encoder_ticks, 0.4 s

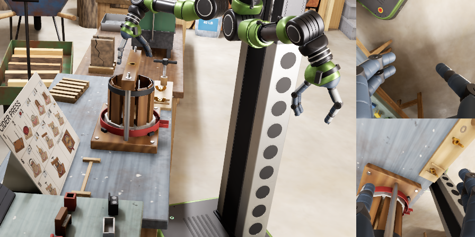R joints 57 -13 100 36 -86 109, 277 -412 204, -13 15 -98, -96 -27 9, 126, tips 0 -75 145, 12 74 146, -12 74 146. L joints 90 -22 133 -23 -78 -145, 38 507 360, 0 0 -100, -60 80 0, 63, tips 0 41 145, 12 -39 146, -12 -39 146. Torso joints 835. Base. Camera 838 1478 905, -35 -83 -44, -93 35 8
2697,1897,3191,2460,1073,3285,126,0,-75,145,12,74,146,-12,74,146,3072,1802,3560,1783,1156,399,63,0,41,145,12,-39,146,-12,-39,146,835,0,0,2048

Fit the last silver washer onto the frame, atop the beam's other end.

2942,1865,3114,2471,1237,3327,126,0,-75,145,12,74,146,-12,74,146,3072,1802,3560,1783,1156,399,63,0,41,145,12,-40,146,-12,-40,146,835,0,0,2048
